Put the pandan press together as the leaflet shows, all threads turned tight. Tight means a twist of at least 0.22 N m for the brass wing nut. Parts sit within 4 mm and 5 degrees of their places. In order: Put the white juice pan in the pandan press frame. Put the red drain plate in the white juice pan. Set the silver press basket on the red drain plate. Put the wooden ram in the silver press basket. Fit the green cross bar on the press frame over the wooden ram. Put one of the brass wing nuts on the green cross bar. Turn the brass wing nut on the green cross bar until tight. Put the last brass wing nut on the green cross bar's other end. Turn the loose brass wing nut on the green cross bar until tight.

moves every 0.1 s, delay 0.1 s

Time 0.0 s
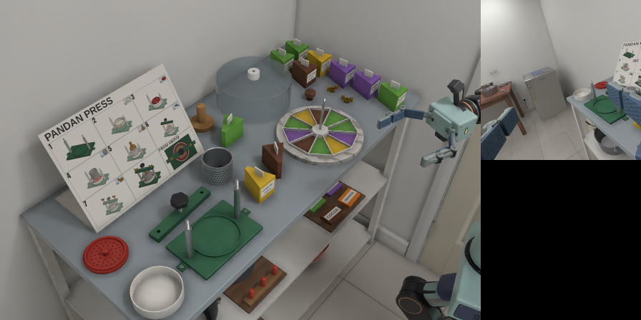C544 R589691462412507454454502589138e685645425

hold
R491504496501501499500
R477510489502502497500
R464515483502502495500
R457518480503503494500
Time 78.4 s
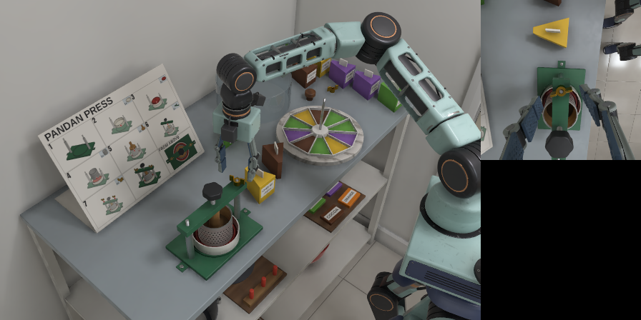C544 R496721471499600500591501458066e577652507

R500508501500499500500
R500515501500497500490e498510504
R500516501
R500512500
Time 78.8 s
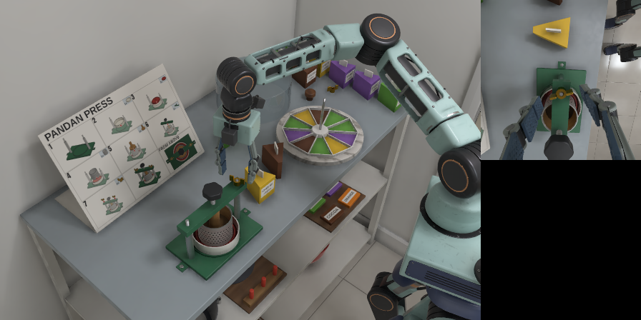C544 R496725471499600500591500459066e577654508

R501508500
hold
R500501501
R500500500500500500476
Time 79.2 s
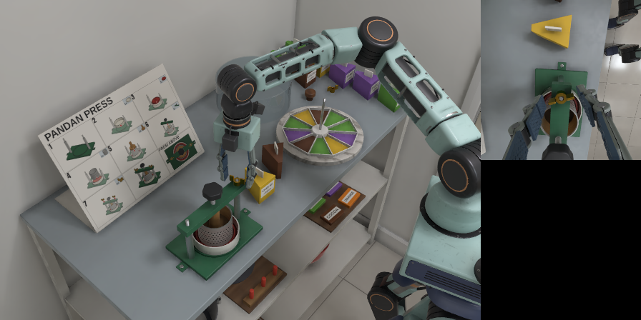C544 R496728471499600500592501460056e577656509

hold
hold
hold
hold
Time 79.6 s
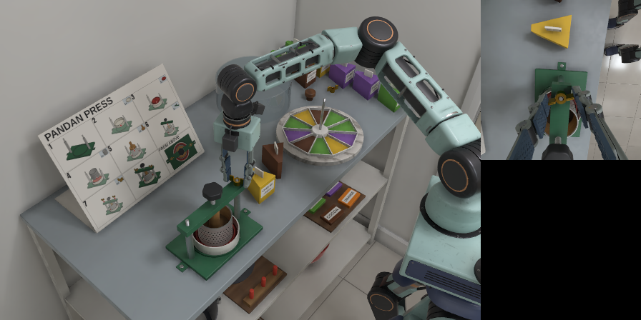C544 R496728471499600500592500460041e577656509

hold
R499500500500503500500
R499500500500521500500e500496498
R499500500500540500500
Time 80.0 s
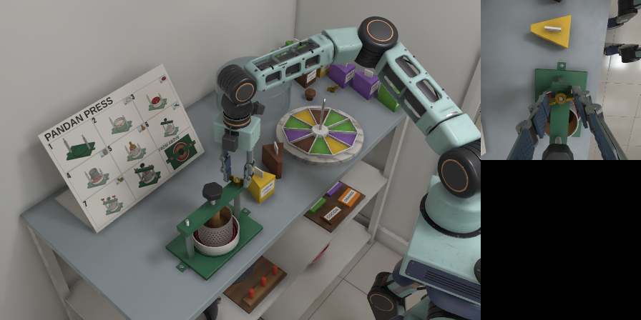C544 R496728471499600500591500458041e577656509

R499500500500549500500e501488494
R499501500500551500500
R499501500500551500500e501486493
R499501500500551500500
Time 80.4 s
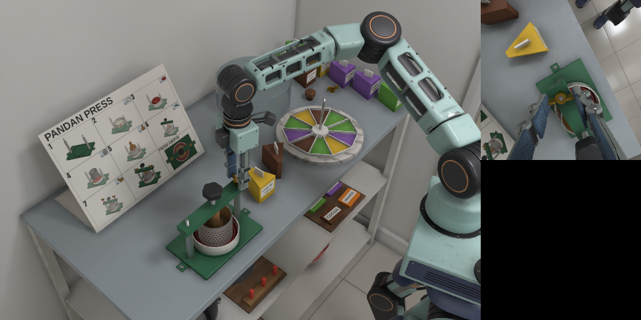C544 R496728471499600500545500411041e577651506

R499501501500551500500e501487493
R499501501500548500500
R500501501500530500500
hold
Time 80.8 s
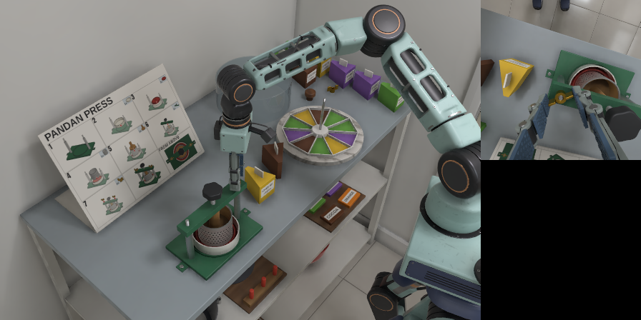C544 R496728471500600500474500404041e577645503

R501500500500502500500
R501500501500500500490
R501500501500500500516
hold
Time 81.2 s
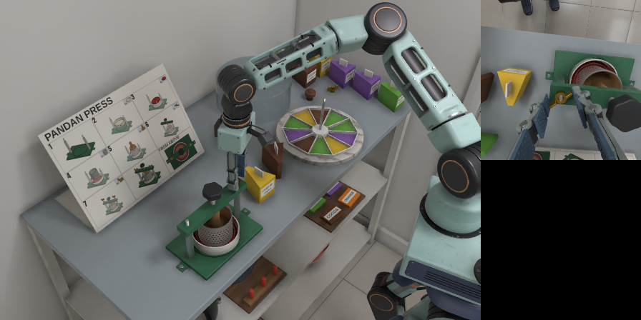C544 R496728471499600500464499407039e578643502

hold
hold
R499500499
hold
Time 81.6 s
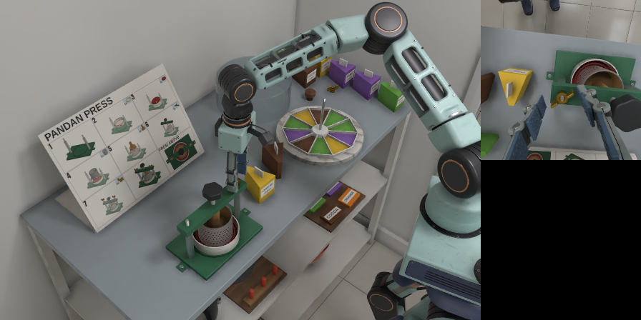C544 R496728472499600500464500407056e578643502

hold
hold
R500482500e502495498
R501466502e506489496
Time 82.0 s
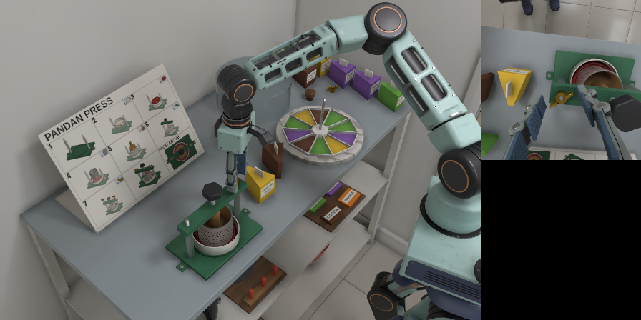C544 R496728471500600500464500407056e578644502

R508467514e514488501
R516479528e522492508
R522493541e529497514
R525505545e530502516
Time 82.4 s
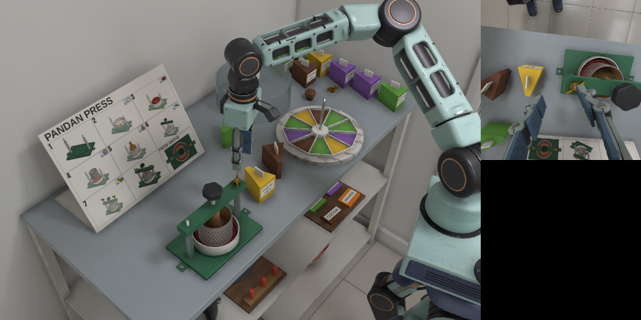C544 R501716480499600500464499407056e584639503

R526510547e531505517
R526510547501499499500e529507515
R526509547502496498500e524507512
R526509547502492496494e521507510
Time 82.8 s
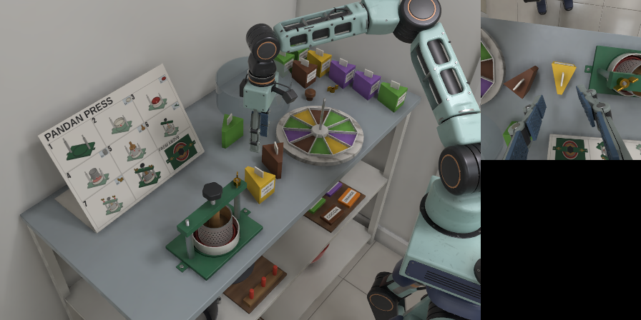C544 R512720501500600500465500406056e598641511

R526509548502490495500e517508509
R526509547503490495500e515508508
R526508548503489495500e514508507
R527508547503489495500e513508507
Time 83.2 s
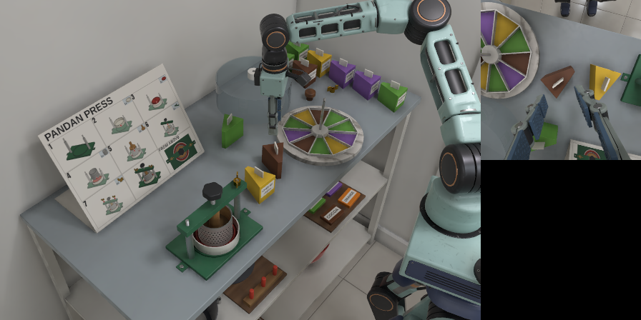C544 R524723522506600504480505402050e607645515

R526507547503489495500e512508506
R526507548502489495500e509508505
R526508548502489494500e507509505
R526508547502489494500e506509505
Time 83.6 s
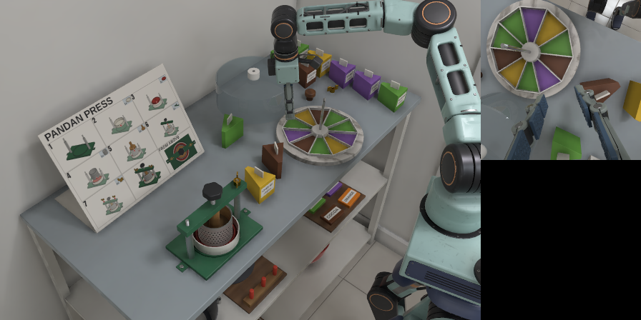C544 R535727543512599508498508400050e612649518

R526508548502489495500e504510506
R526508548502489495500e505510505
R526509548502489494500e502511505
R525510547502489494500e499512505
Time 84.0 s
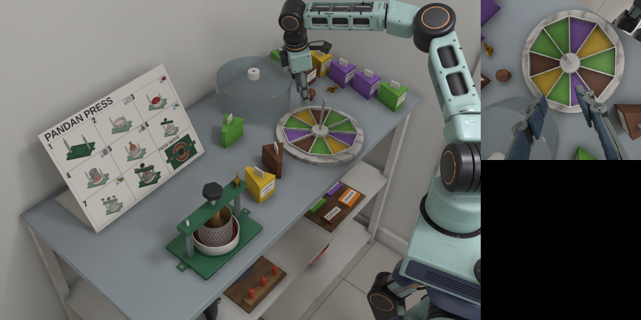C544 R547730565519597513515510402050e615653520

R525511547502489494500e497514505
R526512547501489494500e495515505
R525513547501489494500e491517506
R524514547501490494500e490520505
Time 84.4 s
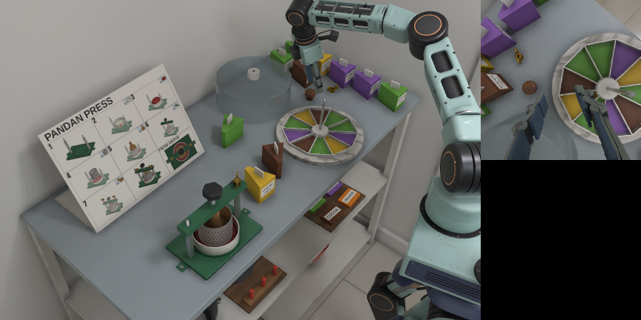C544 R559735585526595517532508406050e613660523

R523517546501490494500
R523520546501489493500
R522522544501489493500
R520524540501490494500
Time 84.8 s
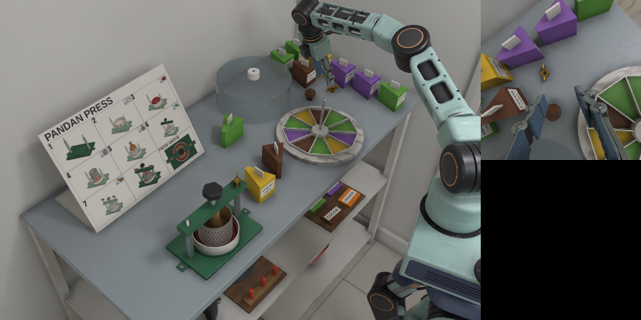C544 R570743605532592521547503412050e606670524

R517526530501492495500
R511526520501494496500
R504516510
hold
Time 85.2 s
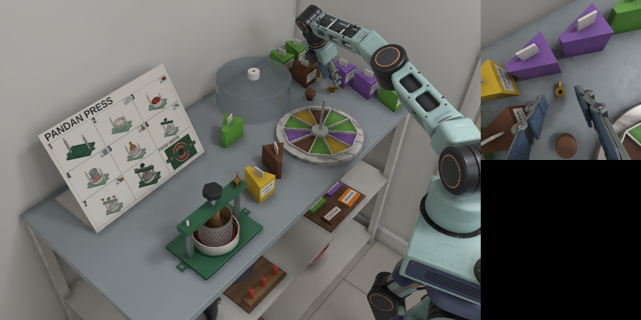C544 R577754616536590524556499417050e596683524

hold
R499500500501499500500
hold
hold
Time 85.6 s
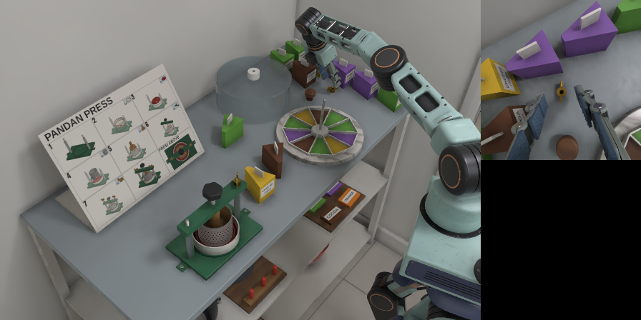C544 R577754617536590525557500418050e596684524

R502510503
R505520505500500501500
R506523504
R505517503501500500486
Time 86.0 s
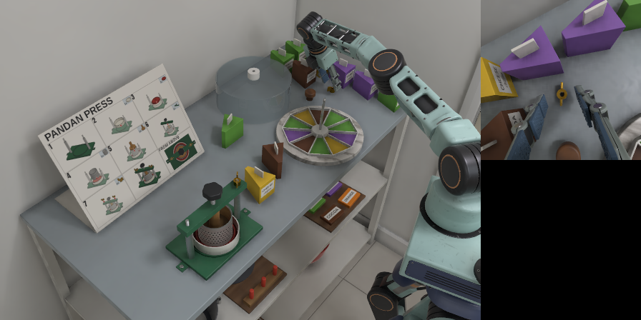C544 R579761618536590525557501418050e596688524

R502511502
R501507501500500500500
R500503501
R500501500
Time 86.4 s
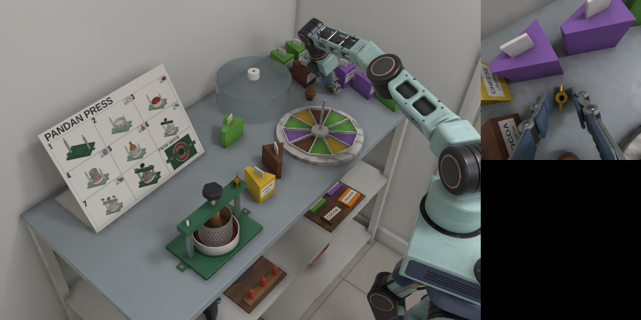C544 R580764619536590525557501418036e595690524

hold
hold
hold
R499500500500500500474
hold
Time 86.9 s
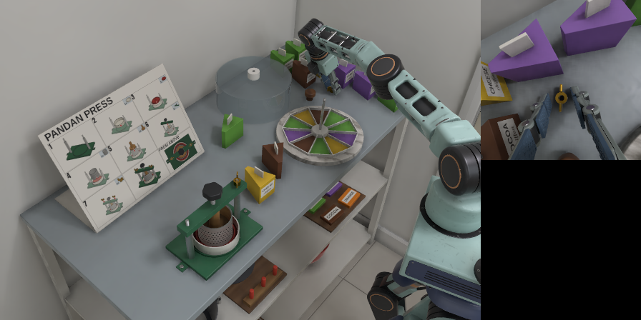C544 R580764619536590526557501418036e595690524

hold
hold
hold
hold
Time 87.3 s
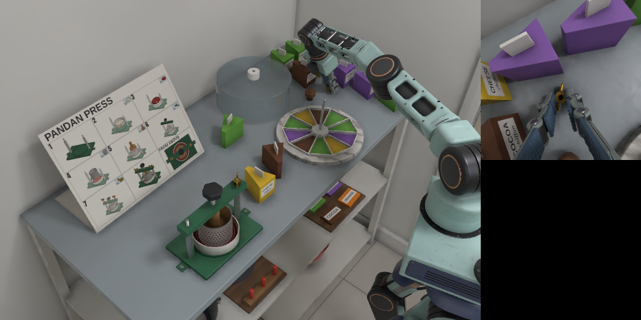C544 R580764619536590526557501418017e595691524

hold
hold
R499484498500499500500
R497466495500497500500e524470506
R493455487500496501500e532461505
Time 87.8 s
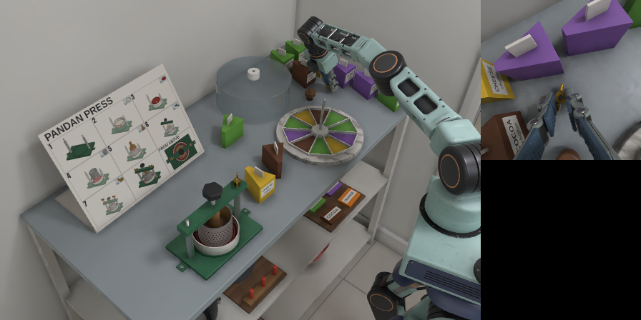C544 R579760618536590526558501418017e597688524

R488456479500495500500e530459501
R485455474499494500500e524459497
R484456472499494500500e517463495
R483456472499494500500e513467493
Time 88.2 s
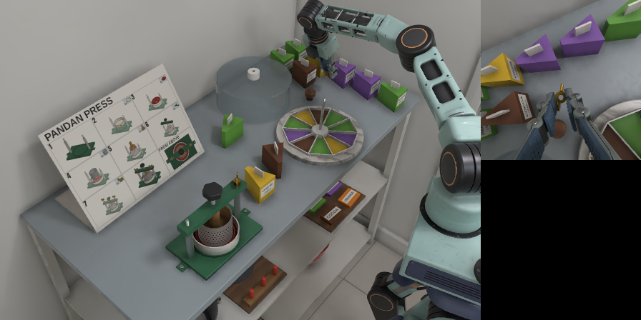C544 R573740609533590530565502424017e610670525

R483458472499493500500
R482458471499493500500
R481459469499494500500
R480463467499494499500
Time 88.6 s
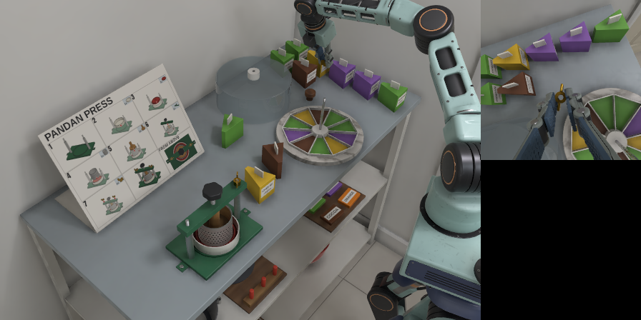C544 R566722597529590533572502431017e615655521

R478467465499494499500e500478489
R476470462499494500500e500481490
R476473461499494500500e498481489
R475477460499494500500e495482488
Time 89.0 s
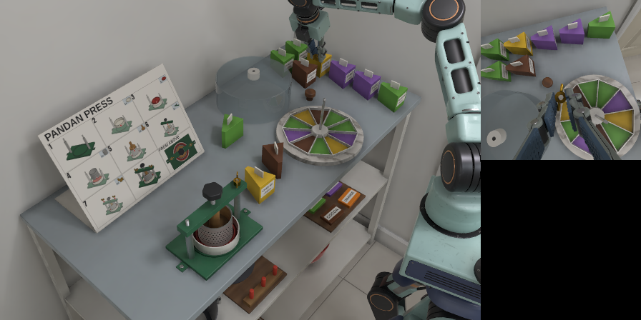C544 R556707581527590536578501438017e616644516

R473481458499494500500e493484489
R473484457500493500500e492486490
R473487456500493500500e490487490
R472489455499494500500e487489490
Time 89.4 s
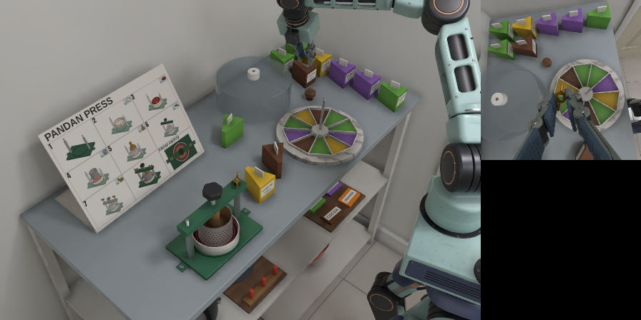C544 R544699562523589539584502447017e614636511

R472491455499494500500e485491491
R472494455499494500500e484493492
R472496455500494500500e482494492
R472497455500493500500e480495491
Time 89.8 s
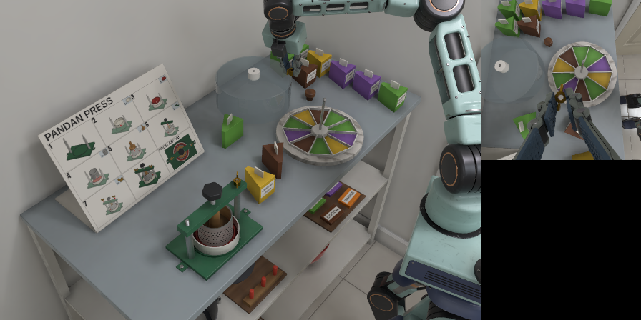C544 R532696542519590540589501455017e607632507

R472498455499493500500e479497491
R472499455499494500500e477498491
R471501455500494500500e475499490
R471502454500493500500e473500489
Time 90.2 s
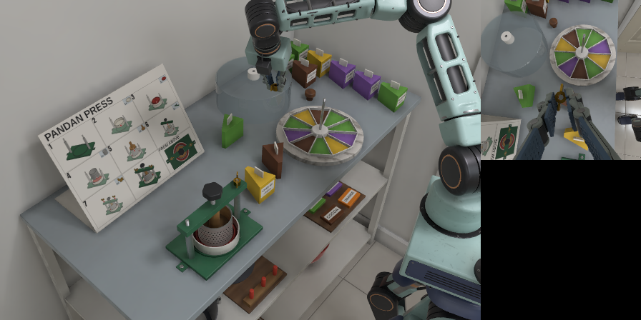C544 R520695522515590542593501464017e598630502

R472502455499493500500e474495483
R473502456499494500500e474492478
R472502455500494500500e473497479
R471504454500493501500e471504483
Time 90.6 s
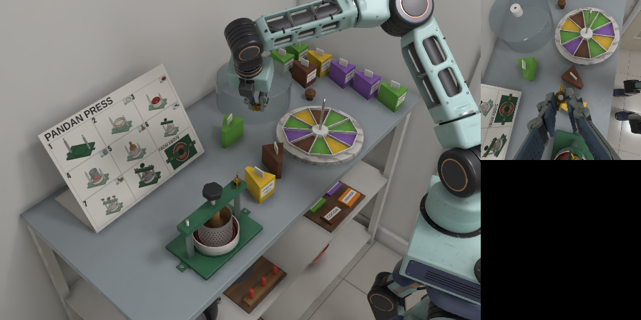C544 R507696501512590543596500473017e586628495

R472506455500493501500e471507484
R472507455500493500500e470508482
R472507456500493500500e470509480
R472509456500493500500e470511479
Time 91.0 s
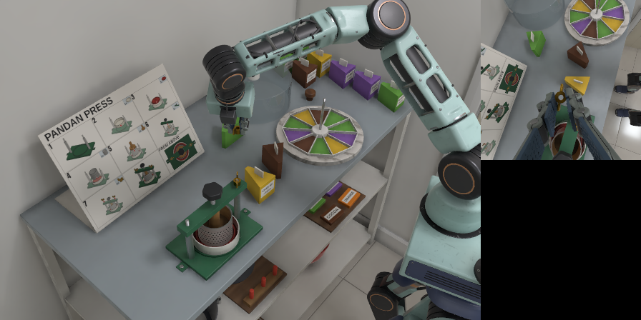C544 R495698481507589544599500483017e572631487

R473511456500494501500e471513478
R473514456499494501500e471514476
R473516457500493500500e472516475
R473519457500493500500e473518473
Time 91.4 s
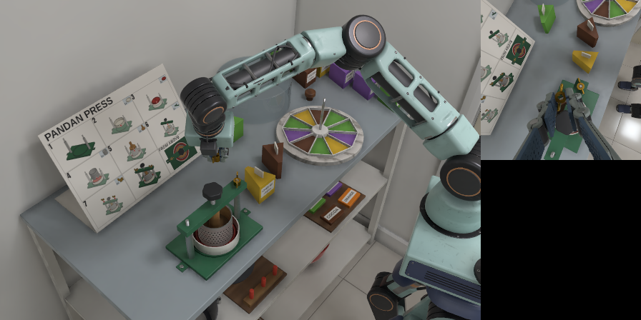C544 R483704462503590544600500493017e558637476

R474522458500493501500e475519473
R476523460499493501500e477519473
R477524463499493501500e479520473
R482525472500495501500e484518480
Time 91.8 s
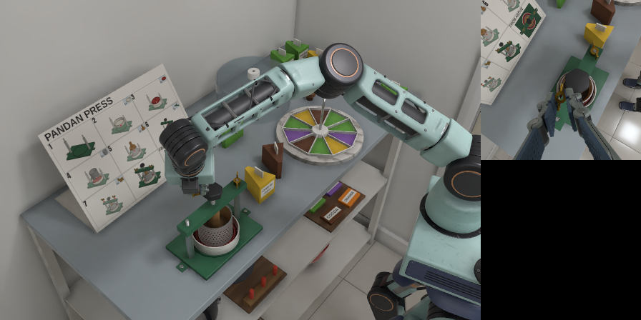C544 R472714443499590544600500503017e547645463

R489524483500496501500
R495515492
hold
R500500500
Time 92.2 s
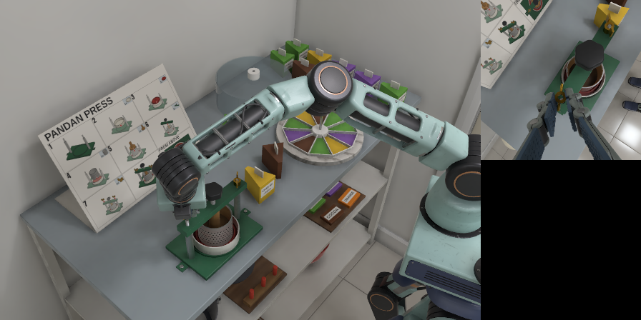C544 R467722437496589544600501508017e541652457

hold
R500500500
R499503498
R499507497499500500500
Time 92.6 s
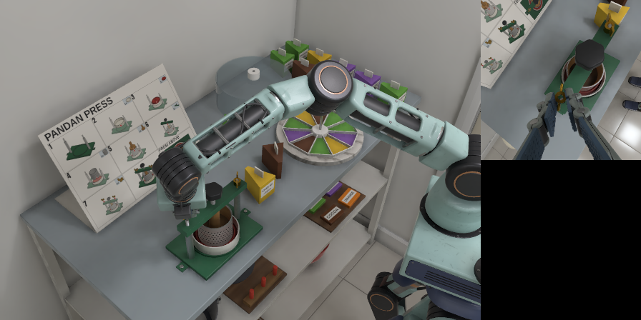C544 R467722437496590544600501508017e541652457

R499508498
R500507500
R500507500
R500507500
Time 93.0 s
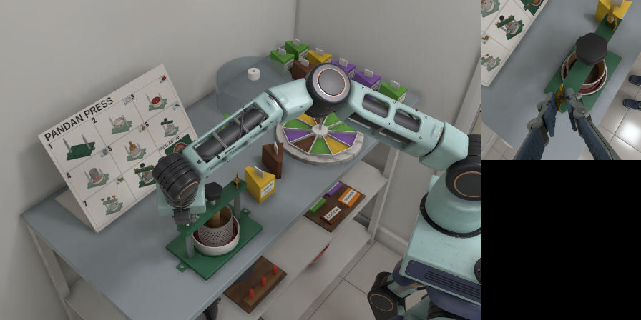C544 R467725436496590543600501508017e541653457

R500506500
R500506500
hold
hold
